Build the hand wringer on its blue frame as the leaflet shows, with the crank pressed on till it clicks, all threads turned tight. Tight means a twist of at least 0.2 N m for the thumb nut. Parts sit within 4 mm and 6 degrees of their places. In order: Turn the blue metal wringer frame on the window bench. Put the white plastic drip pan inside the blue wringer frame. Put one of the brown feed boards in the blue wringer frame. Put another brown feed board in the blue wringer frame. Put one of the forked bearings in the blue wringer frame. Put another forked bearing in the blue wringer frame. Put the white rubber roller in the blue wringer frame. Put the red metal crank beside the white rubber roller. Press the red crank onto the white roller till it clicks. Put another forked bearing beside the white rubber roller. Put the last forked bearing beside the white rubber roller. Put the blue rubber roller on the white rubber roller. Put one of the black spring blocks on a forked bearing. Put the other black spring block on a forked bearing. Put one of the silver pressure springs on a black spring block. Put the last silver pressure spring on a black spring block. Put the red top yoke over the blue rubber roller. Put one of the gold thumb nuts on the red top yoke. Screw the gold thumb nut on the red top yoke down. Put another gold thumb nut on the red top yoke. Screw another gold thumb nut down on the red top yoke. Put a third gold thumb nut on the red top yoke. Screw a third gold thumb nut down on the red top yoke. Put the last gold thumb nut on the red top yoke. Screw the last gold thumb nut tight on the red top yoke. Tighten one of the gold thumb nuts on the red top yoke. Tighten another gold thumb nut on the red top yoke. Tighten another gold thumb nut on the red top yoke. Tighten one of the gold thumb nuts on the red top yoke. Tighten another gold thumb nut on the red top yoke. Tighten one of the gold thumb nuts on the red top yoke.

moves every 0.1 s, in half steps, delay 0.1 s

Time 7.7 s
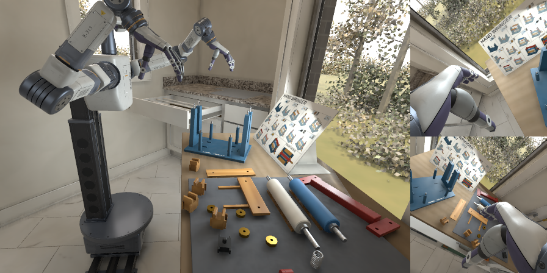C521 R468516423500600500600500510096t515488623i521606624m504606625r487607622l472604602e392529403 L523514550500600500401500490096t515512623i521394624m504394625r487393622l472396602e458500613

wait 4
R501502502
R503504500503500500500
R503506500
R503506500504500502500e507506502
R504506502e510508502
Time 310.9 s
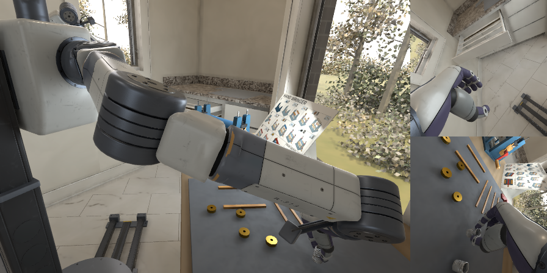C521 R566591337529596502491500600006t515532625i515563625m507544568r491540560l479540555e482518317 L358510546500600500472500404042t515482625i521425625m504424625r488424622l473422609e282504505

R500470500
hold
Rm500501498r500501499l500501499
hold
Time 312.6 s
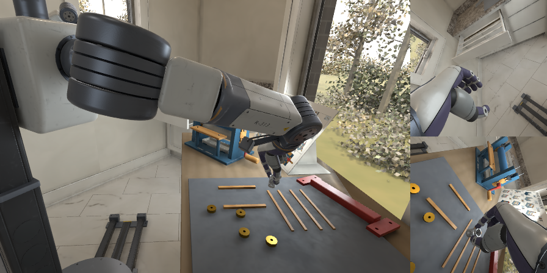C521 R549573384528596507474501597006t515532625i515563625m507545564r490542558l478541552e480504316 L358510546499600500472500404042t515482625i521425625m504424625r488424622l473422609e281503505

R459470611501488502500
R459470611501488502500
R459470611502488499500
R458470612502488499500
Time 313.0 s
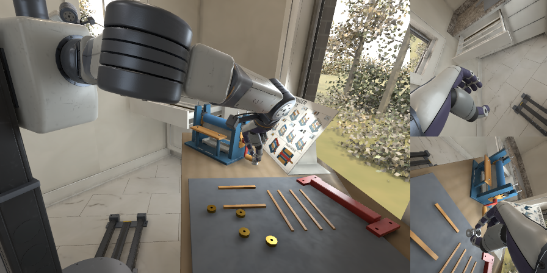C521 R541568405527596509467500594006t515532625i515563625m507545564r490542558l478541552e488501321 L358510546499600500472500404042t515482625i521425625m504424625r488424622l473422609e281503505

R459470611500488500500
R459468611500488500500
R461468613500488500500
R459470611501488502500
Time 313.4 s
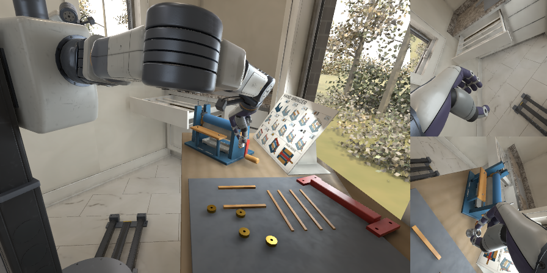C521 R534562426527596511460501592006t515532625i515563625m507545564r490542558l478541552e499500330 L358510546499600500472500404042t515482625i521425625m504424625r488424622l473422609e281503505

R459470611501488502500
R459470611500488500500
R459468611502488499500
R459468611502488499500
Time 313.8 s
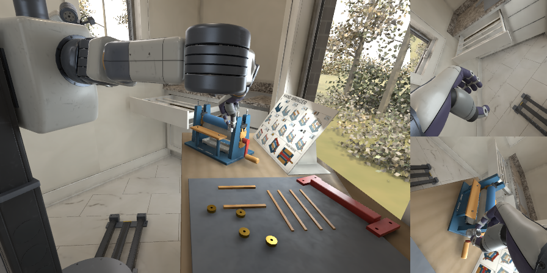C521 R526556447526596513453501588006t515532625i515563625m507545564r490542558l478541552e511504345 L358510546499600500472500404042t515482625i521425625m504424625r488424622l473422609e281503505

R461470610502488499500
R459470611500488500500
R459470611500488500500
R459468611501488502500
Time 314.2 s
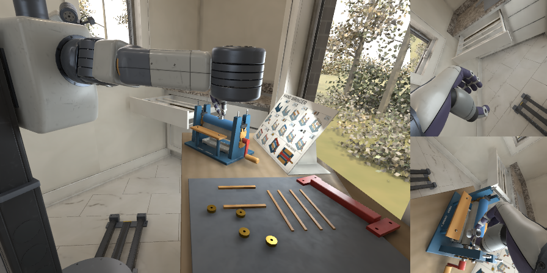C521 R518550469525596515446501584006t515532625i515563625m507545564r490542558l478541552e520509364 L358510546499600500472500404042t515482625i521425625m504424625r488424622l473422609e281503505

R459468611501488502500
R459468611500488500500
R459470611502488499500
R459470611502488499500
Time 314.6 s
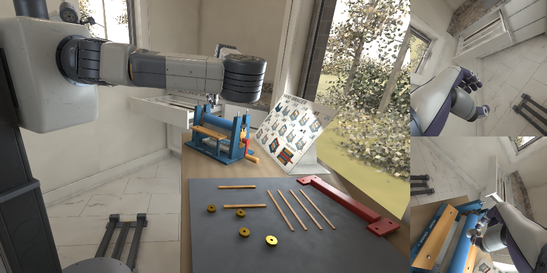C521 R511544490523596517439500579006t515532625i515563625m507545564r490542558l478541552e524511387 L359510546499600500472500404042t515482625i521425625m504424625r488424622l473422609e281503505

R459470611502488499500
R460472608500488500500
R467500589500490500500
R476528566
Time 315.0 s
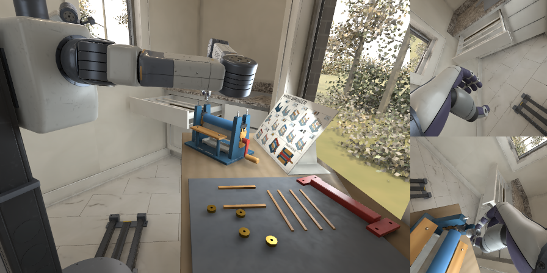C521 R503539511522596519433500574006t515532625i515563625m507545564r490542558l478541552e522512409 L358510546499600500472500404042t515482625i521425625m504424625r488424622l473422609e281503505

R488550533
R496550514e498512507
R500534500e502508493
hold
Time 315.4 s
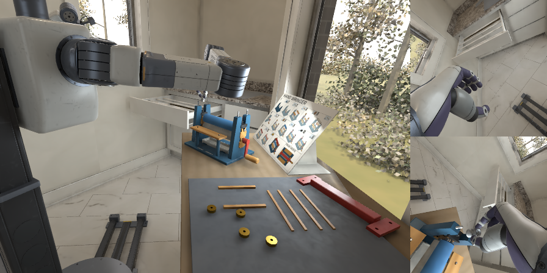C521 R501548517521596519432500573006t515532625i515563625m507545564r490542558l478541552e521514413 L359510546499600500472500404042t515482625i521425625m504424625r488424622l473422609e282504505

hold
R500498500500498500500
R500500500
hold
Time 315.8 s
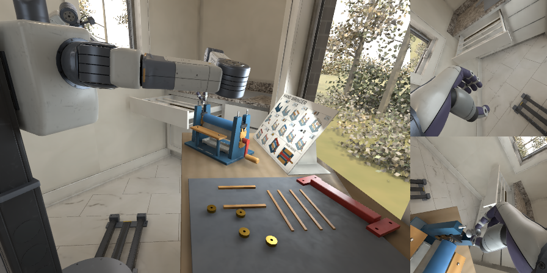C521 R501548517521596520432500573006t515532625i515563625m507545564r490542558l478541552e521515413 L358510546500600500472500404042t515482625i521425625m504424625r488424622l473422609e282504505

hold
R500510500
R501520502
R501526502500502500500
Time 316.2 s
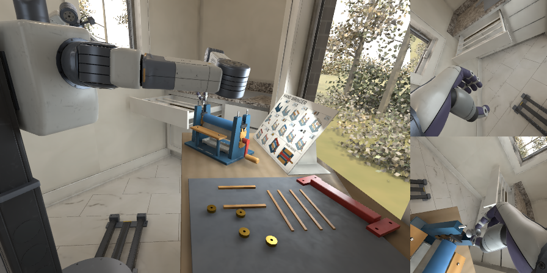C521 R501549517521596520432500573006t515532625i515563625m507545564r490542558l478541552e521515413 L358510546500600500472500404042t515482625i521425625m504424625r488424622l473422609e282504505

R501526502
R500524500
R500520500
R500516500
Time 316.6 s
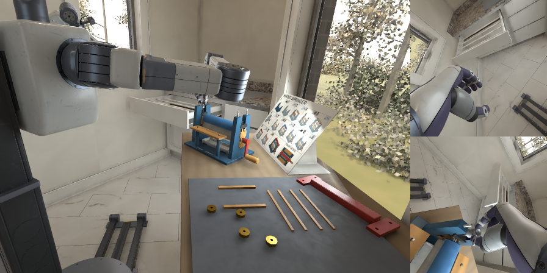C521 R501554517521596520432500574006t515532625i515563625m507545564r490542558l478541552e521517412 L358510546500600500472500404042t515482625i521425625m504424625r488424622l473422609e282504505

R500516500
R500516500
R500516500
hold
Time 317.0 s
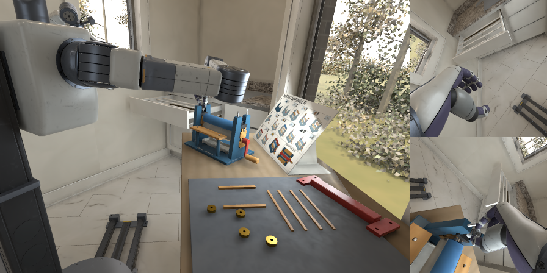C521 R501557517521596520432500573006t515532625i515563625m507545564r490542558l478541552e521519412 L358510546500600500472500404042t515482625i521425625m504424625r488424622l473422609e282504505

hold
R500500500
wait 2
Rt501504499i501496499
Rt500499500i500499500
Rt500498500i500502500
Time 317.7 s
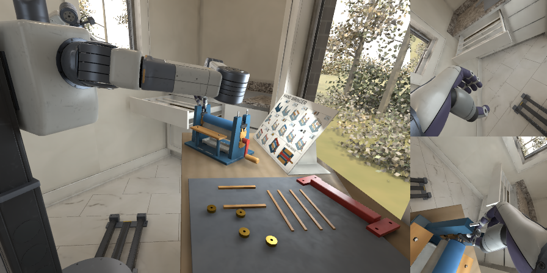C521 R501558517521596520432500573007t515532625i515563625m507545564r490542558l478541552e521519412 L358510546500600500472500404042t515482625i521425625m504424625r488424622l473422609e282504505

Rt500496500i500504500
Rt500493500i500507500m500500502r500500502l500500502
Ri499505500m500498504r500499504l500499504
Rt500497500i499502500m500499507r500499504
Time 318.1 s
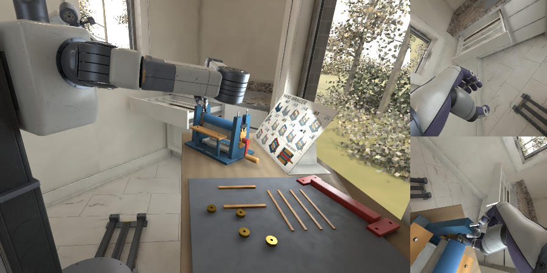C521 R501558517521596520432500573016t515525625i515569626m507544566r490541560l478540554e521519412 L358510546500600500472500404042t515482625i521425625m504424625r488424622l473422609e282504505

Rm499500507r500500503l500500503
Ri500499500r500500502l500500502
Rm500500502r500500502
R500492500m500500502r500500502l501500501
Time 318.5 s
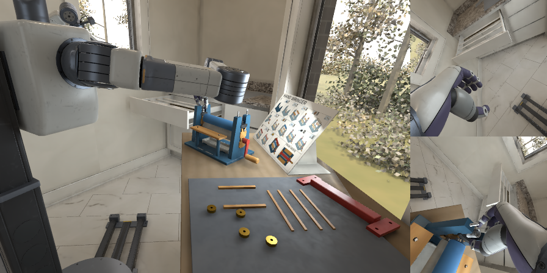C521 R501558517521596520432500573017t515525625i515569626m506544573r490541563l478540558e521519412 L358510546500600500472500404042t515482625i521425625m504424625r488424622l473422609e282504505

R500478500r500500502l501500501
R500458500
R500440500r500499501l500499501
R500436500
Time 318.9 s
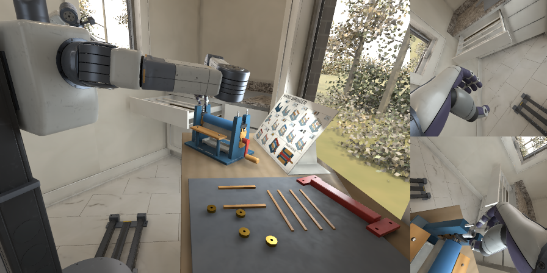C521 R501551517521596520432500573016t515525625i515569626m506543574r490541565l479540559e521517413 L358510546500600500472500404042t515482625i521425625m504424625r488424622l473422609e282504505

R500442500e501470504
R500462500
hold
hold
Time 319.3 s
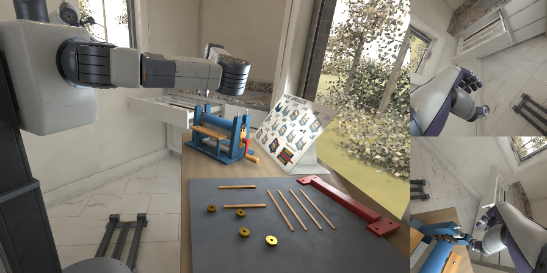C521 R501543517521596520432500573016t515525625i515569626m506543574r490540566l478539559e521512413 L358510546500600500472500404042t515482625i521425625m504424625r488424622l473422609e282504505

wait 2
R500500500
R502480496t500497500i500503500
R504448489500502500500
R513428466500508500500
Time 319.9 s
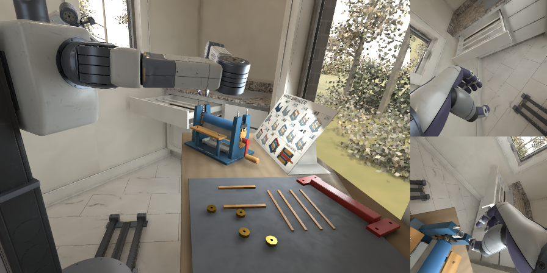C521 R501539517521596520432500574020t515523625i515571626m506544574r490540566l478539559e521511413 L359510546500600500472500404042t515482625i521425625m504424625r488424622l473422609e282504505

R524436434500516500500
R533468405499524498500
R540500392500528500500
R541524386500528500500
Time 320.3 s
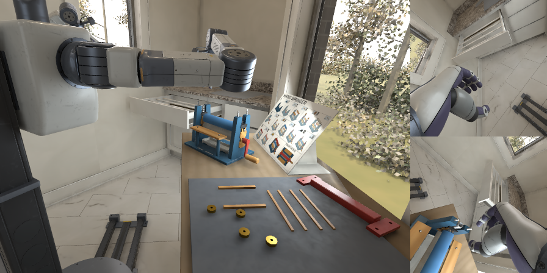C521 R507532501524596517443500582021t514522625i515572626m506544574r490540566l478539559e524508398 L358510546500600500472500404042t515482625i521425625m504424625r488424622l473422609e282504505

R541534389500528500500
R539534390500526500500
R539536390498526501500
R541534389498526501500
